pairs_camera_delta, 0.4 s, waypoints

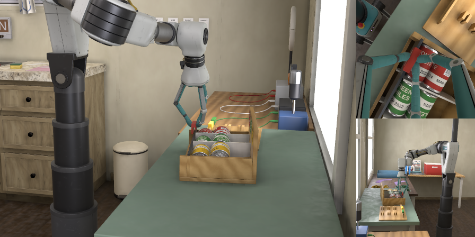R 58 15 1506, 5 87 50, 99 1 -10, 8, tips 0 -17 199, 5 4 198, -6 4 197. Base. Camera 441, 1 -98 -21

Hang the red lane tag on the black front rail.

position x=+3 y=+10 z=+2 grip=-8 thumb thumb_x=+0 thumb_y=+20 thumb_z=-7 index index_x=-6 index_y=-16 index_z=-5 middle middle_x=+4 middle_y=-13 middle_z=-4 | base forward=+0 left=+0 turn_left=+0.0
